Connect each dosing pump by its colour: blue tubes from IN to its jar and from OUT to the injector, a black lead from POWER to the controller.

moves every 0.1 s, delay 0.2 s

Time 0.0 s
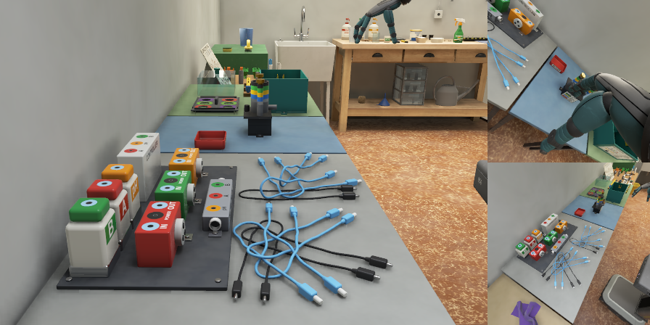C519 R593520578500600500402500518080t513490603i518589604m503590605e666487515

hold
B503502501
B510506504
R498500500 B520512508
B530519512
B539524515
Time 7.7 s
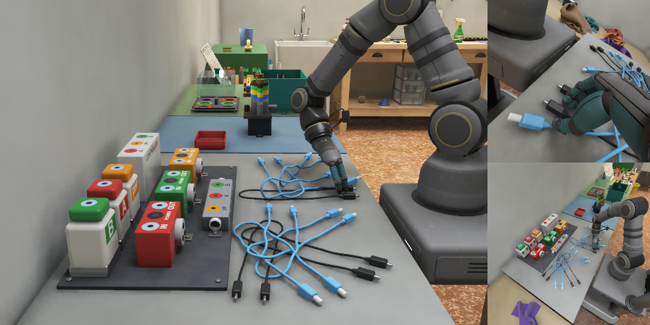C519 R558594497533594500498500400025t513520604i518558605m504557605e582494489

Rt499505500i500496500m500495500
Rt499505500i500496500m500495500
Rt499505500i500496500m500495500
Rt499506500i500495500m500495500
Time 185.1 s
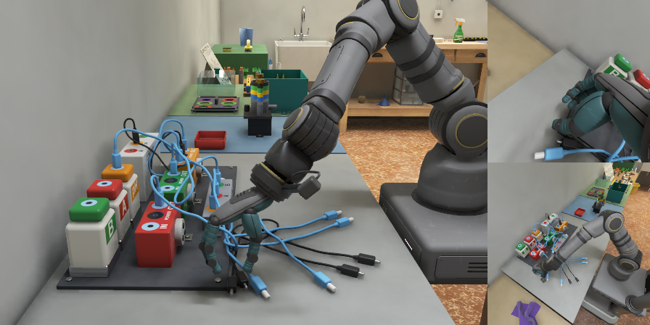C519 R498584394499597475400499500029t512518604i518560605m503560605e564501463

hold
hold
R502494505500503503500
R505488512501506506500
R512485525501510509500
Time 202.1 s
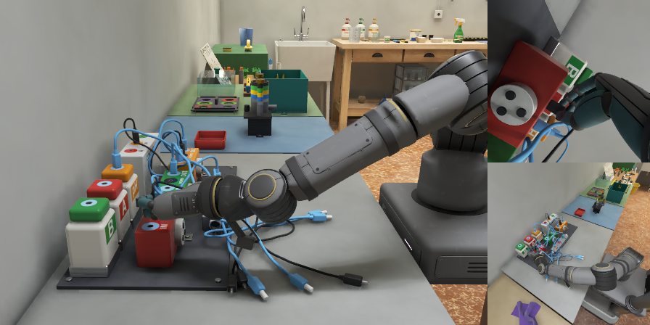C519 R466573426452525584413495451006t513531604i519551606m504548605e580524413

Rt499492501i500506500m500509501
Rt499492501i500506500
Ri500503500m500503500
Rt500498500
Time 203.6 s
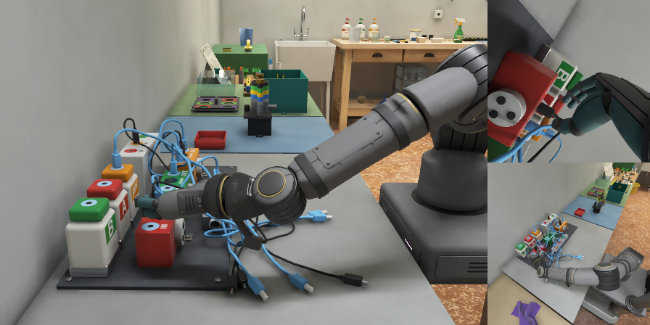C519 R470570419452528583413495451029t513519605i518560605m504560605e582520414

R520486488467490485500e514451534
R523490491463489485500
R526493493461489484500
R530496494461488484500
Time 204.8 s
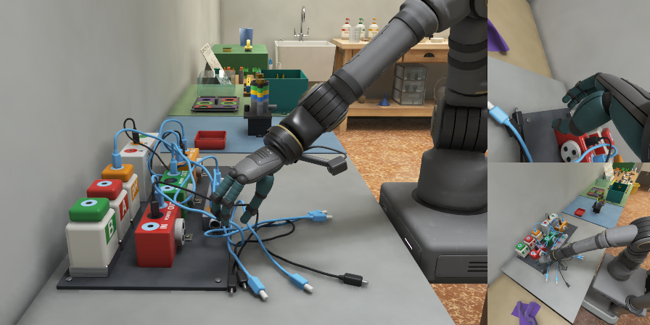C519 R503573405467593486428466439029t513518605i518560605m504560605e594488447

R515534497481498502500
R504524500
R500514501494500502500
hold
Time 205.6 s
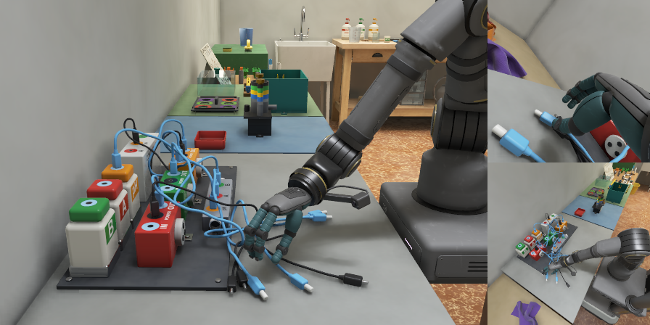C519 R511584403468587462431451447029t513518605i518560605m504560605e589494436

R490514498500499500500
R487519497
R487520498
R489516498
R492512499
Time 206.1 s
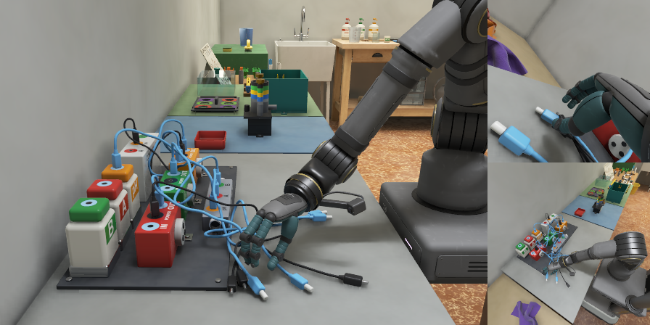C519 R508588402468587462431451446029t513518605i518560605m504560605e585499432

R495507500
hold
hold
hold
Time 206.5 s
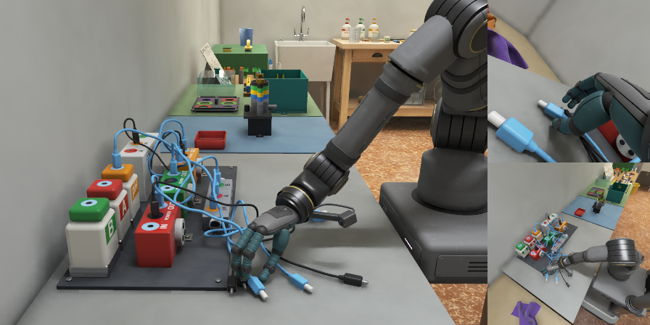C519 R506592402468587462431451446029t513518605i518560605m504560605e583502429

hold
Rt500506500i500496500m500495500
hold
Rt500506500i500496500
Rt500505500i500496500m500495500
Rt500504500i500496500m500495500
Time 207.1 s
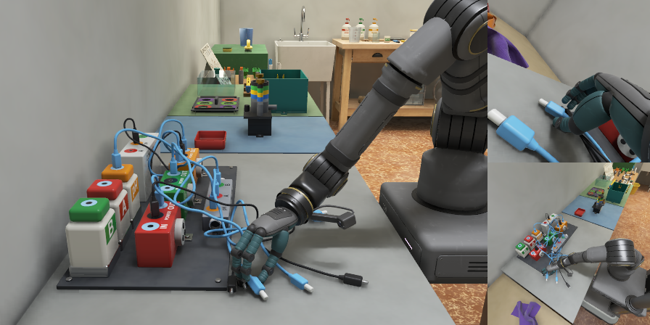C519 R506592402468587462431451446021t513523605i518557605m504556605e583502429

Rt500504500i500496500m500495500
Rt500505500i500496500m500495500
Rt500505500i500496500m500495500
Rt500499500i500501500m500495500
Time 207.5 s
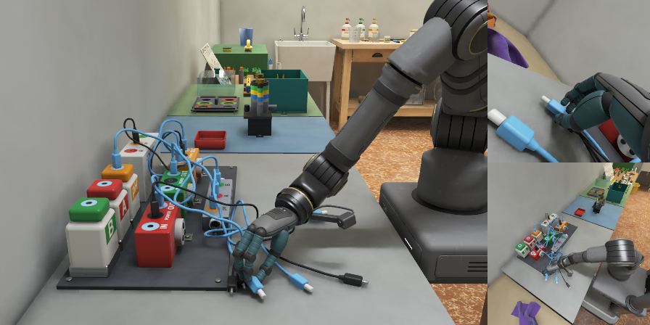C519 R506592402468587462431451446012t513527605i518553605m504551605e583502429

Ri500501500m500495500
Rt500506498i500497499m500499499
Rt501513496i500493498m500498498
Rt501519494i499489497m500497497
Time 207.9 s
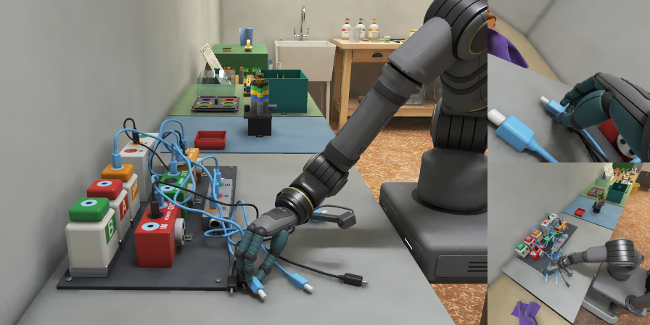C519 R506592402468587462431451446011t513526605i518553605m504547606e583502429

Rm500495497
R500495501
R501487502t501514496i500491497m500495498
R501477502502501500500t501511496i500492497m500496498
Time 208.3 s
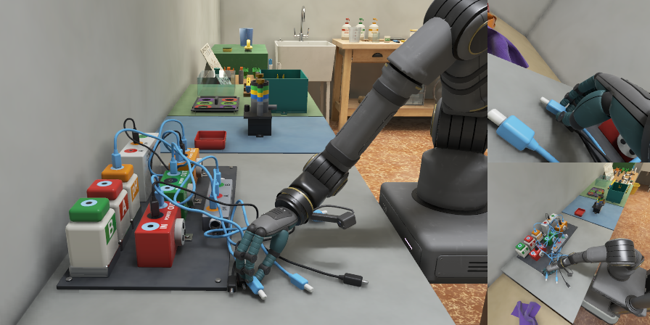C519 R506592402468587462431451446007t513530604i517552606m503549605e583502429

R499467503507502501500
R494461504513504503500t501512496
R489458505520507506500e534476524
R481458507526509507500e534485512
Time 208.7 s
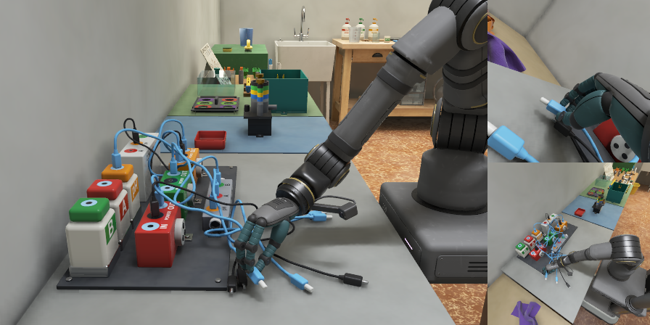C519 R506585402467588465431452445008t512530604i518551605m503548605e588495435

R472458508531511508500m501496498e531495497
R462458510534512509500t502514495i500491497m501495498e521504485
R453459512536513510500t502516495i500490497
R447463514537514511500m500494498
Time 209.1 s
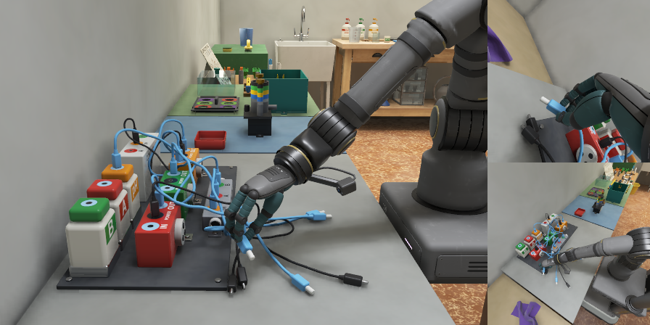C519 R500573405459591493429463440008t512530605i518551605m504548605e597492437

R444470515538514512500t502516494
R445478515538514512500
R448487514538514511500
R454496512538514511500
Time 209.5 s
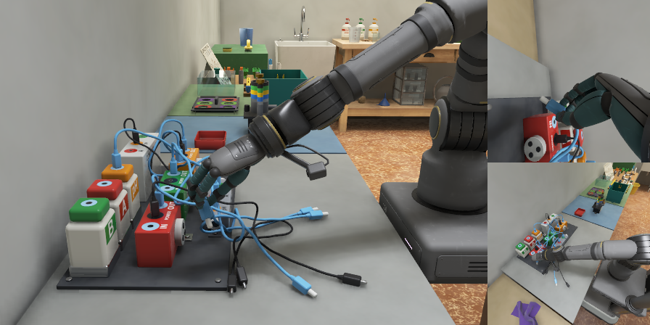C519 R484562410451580534424479439007t513530605i519552605m504548606e593497431

R461504509538513510500
R470513506534512509500e475553465
R480519504528509508500
R488520503519507506500
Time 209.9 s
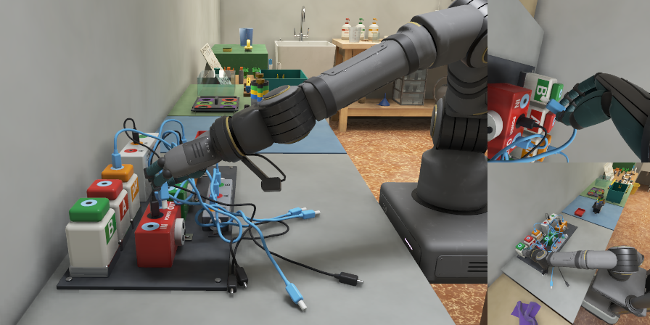C519 R470559414451554569417494445007t513530605i519552606m504548606e583510420

hold
R497507502
hold
hold
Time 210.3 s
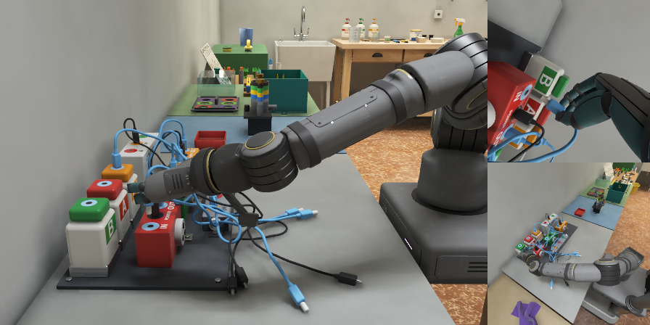C519 R466564415454535582413499451007t513530605i519552606m504548606e580520415

hold
R501506501504500500500
R501511500506500500500
R501513500506500500500
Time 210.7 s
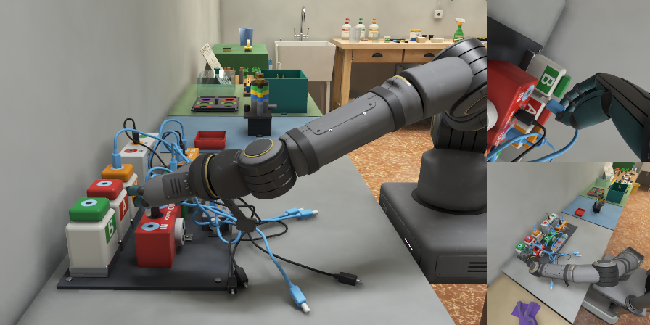C519 R466565416454534582413499451007t513530605i519552606m504548606e580520415

R500512500504500500500
R500511501t501514495i499490497m500495497
R500511502t501512496i499492497m500496498
R500509501
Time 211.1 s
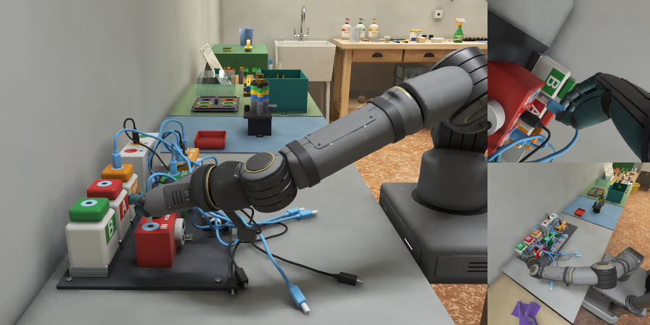C519 R466568415454530584413502451007t513530605i519552606m504548606e579524413

R501506501
hold
Rt501513496i499491498
Rt501514495i499490497m500495498
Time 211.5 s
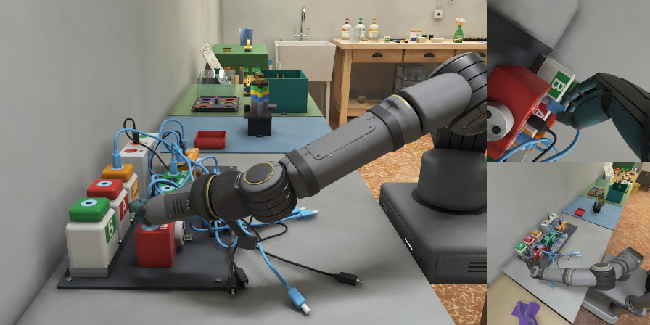C519 R466571415454529584413502451007t513530605i518552605m503548605e579525413

Rt502516495i499489497
Rt502517494i499489496m501494497
R500501501
R500502501t502519492i500487495m501493497
R500505501t503526488i499482493m500491496
R500509501t503527487i499482492m500490495
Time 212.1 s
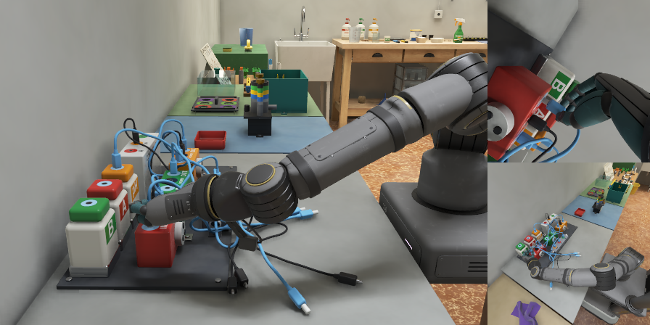C519 R466571415454529584413502451007t513530605i517551606m504548605e579525413

R501513502t503527487
R501516502i501481492
R501518503e502510495
R502520503e502511495
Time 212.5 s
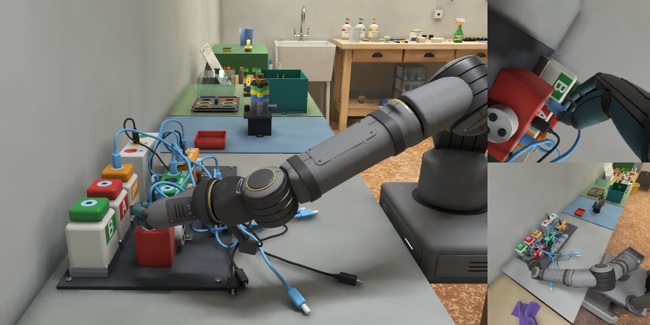C519 R466572416454528584413502451006t511531604i515552605m502548605e579526412

R502519502e502509496
R502516500e501506497
hold
R502514500
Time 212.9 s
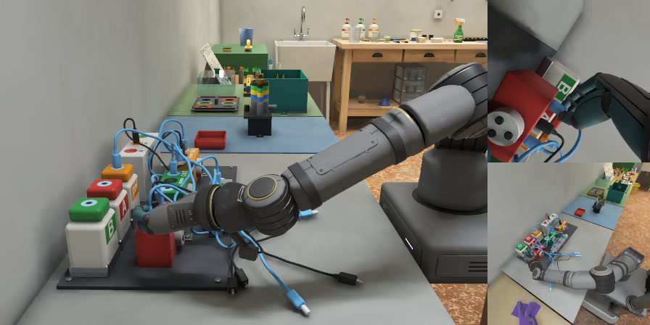C519 R467574416453527584413501451006t510532604i515553606m501549605e580528411

hold
hold
R499507500
R497501499
R497497499
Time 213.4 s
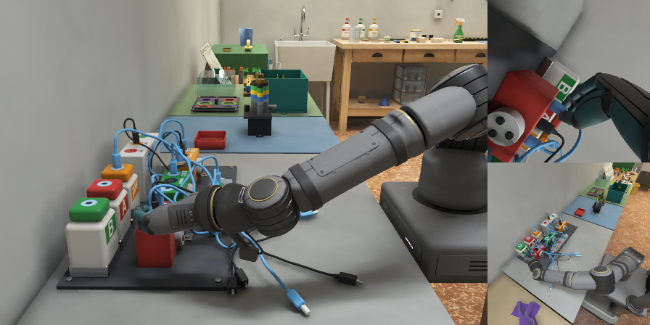C519 R467574416453527584413501451006t510533604i515553606m501549606e580528411

R498495499
hold
R499496500
hold
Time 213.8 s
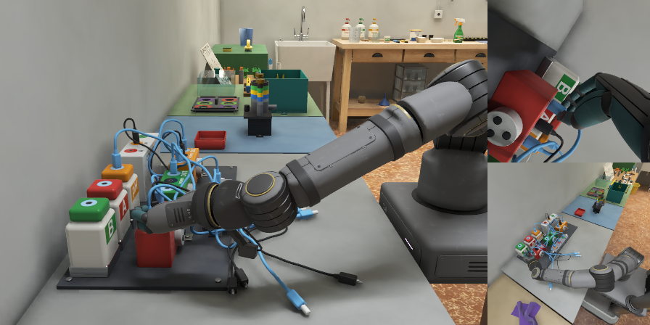C519 R466574416454529584413502451006t512531604i515552605m502548605e579527412

hold
Rm501491496
Rt503519492i501486495m501495497
Rt501504498i502496498m500503499
Rt500493500i502504500m500508500
Rt500491500i501505500m500509500
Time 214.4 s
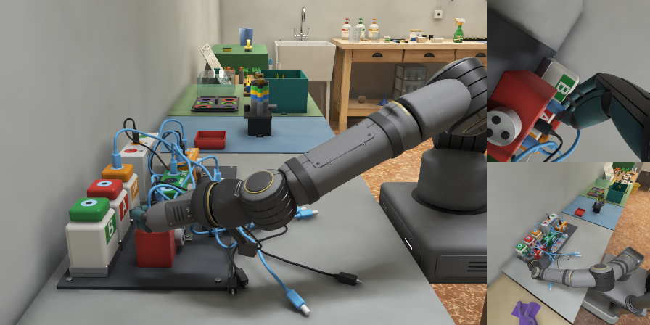C519 R466573416454529584413503451007t513530604i517552606m503548605e579526412

Rt499491500i501505500m501507501
Rt500495500i500503500
Rt500499500i500501500
hold
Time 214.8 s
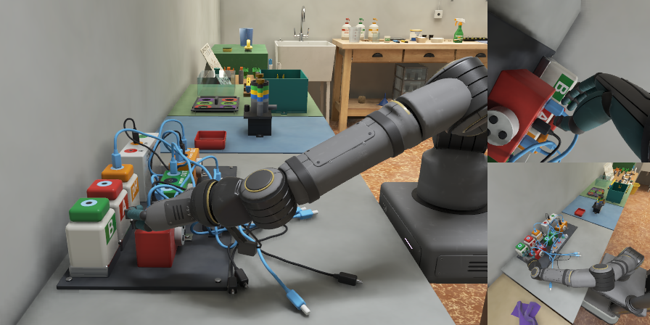C519 R466573415454529584413502451023t512521604i518557605m504557605e579526412

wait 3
R500500501
hold
hold
R503497496t500497500i500503500m500503500
R506494490
R510490482
R513487476499501499500
R516484473496505492500
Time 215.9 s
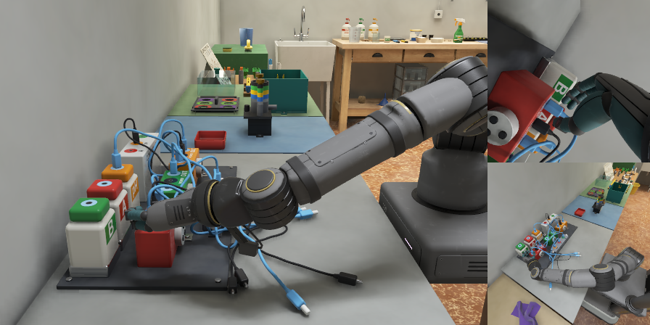C519 R467572414454529584413502451027t513520604i518559605m504559605e580525412

R517483474493509485500
R520484477488513477500e471486525
R522487480485516472500e463495528
R523490483483516472500e463503526
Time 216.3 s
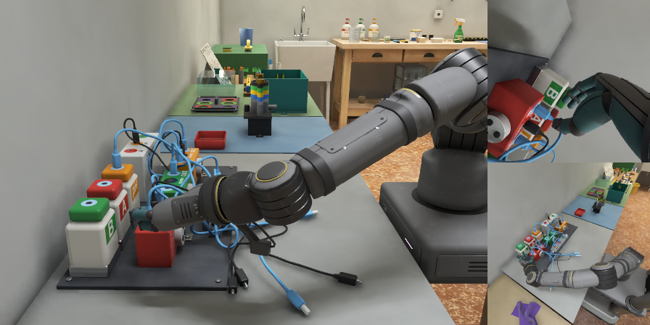C519 R472568405462536585411508456028t512519604i518560605m504560605e577521416

R524493486483515474500e467510521
R529497486482515475500e473514517
R535501485480515475500e478513514
R543505483476516474500e484502516
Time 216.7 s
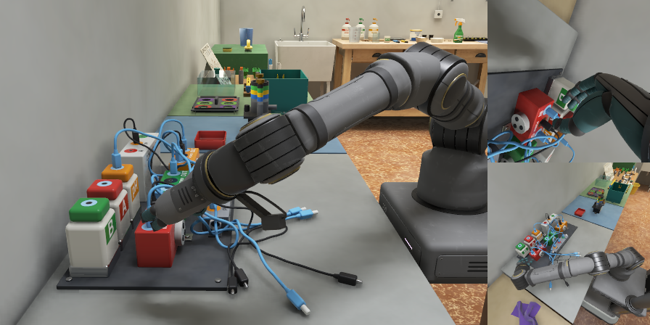C519 R480566399489557581409528468028t512519604i518560605m504560605e566523423

R548510482473516474500e488488522
R552515482470515474500e491473532
R553520482468514476500e491466543
R550524485466513479500e491464554
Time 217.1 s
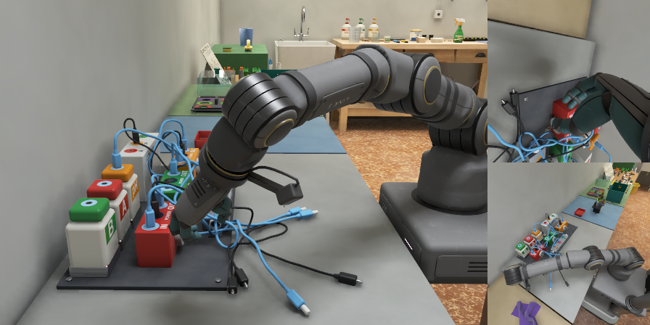C519 R494569393519575564415544473028t512519604i518560605m504560605e562521429

R546527489465512483500e490468562
R539530496468509488500e490476562
R531530501473507492500e491485557
R521523503482504496500e494493540
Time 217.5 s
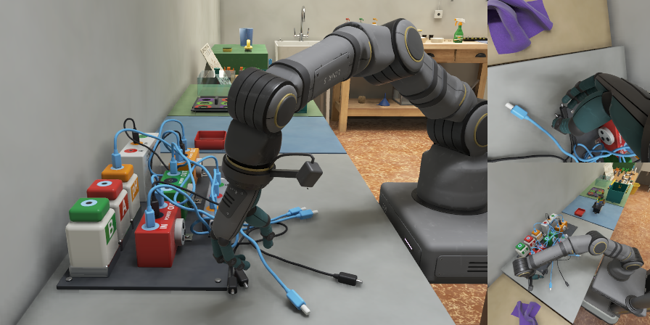C519 R509577388543585531421552467028t513519604i518560605m504560605e559511446

hold
hold
hold
hold
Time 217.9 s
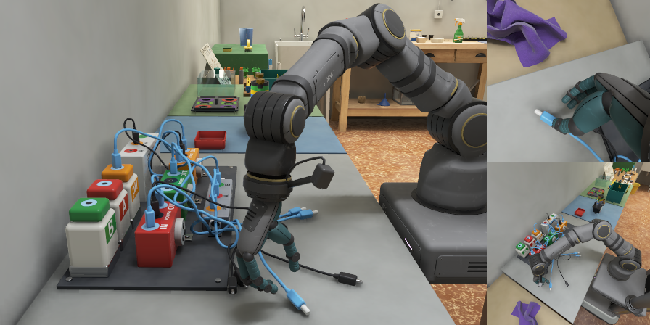C519 R516584388548587513422549460028t513519604i518560605m504560605e557509456

hold
R502492503496499505500
R504484504491497512500e513480523
R510479507485495520500e524470537
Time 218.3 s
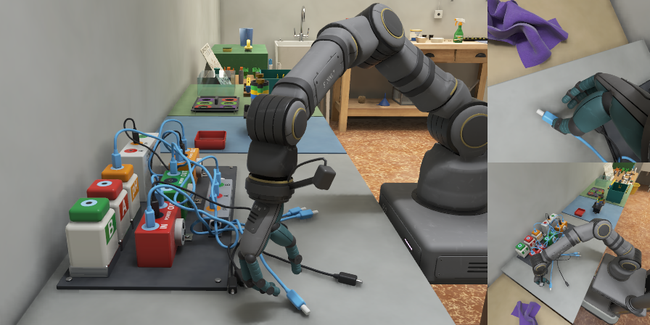C519 R516584388547587512422548460028t513519604i518560605m504560605e558508457

R515479510482494526500e537463539
R520485512481493527500e550460531
R522491513481493527500
R520499512483493523500
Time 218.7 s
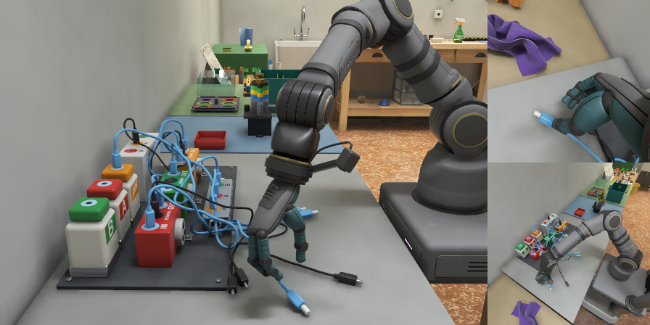C519 R518578390525597498416520450028t513519604i518560605m504560605e567498467

R516503510486494519500
R511505508490496514500
R507503505493497509500
R504502503495498506500
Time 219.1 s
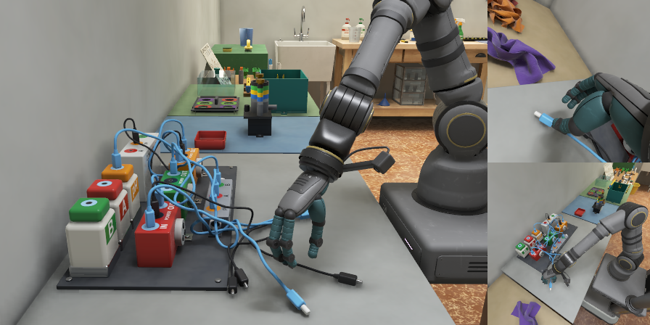C519 R523578392502599483418492443028t513519604i518560605m504560605e583489466

R502501502495498505500
R501502501496498505500
R500503501495499506500
R498508502495499506500
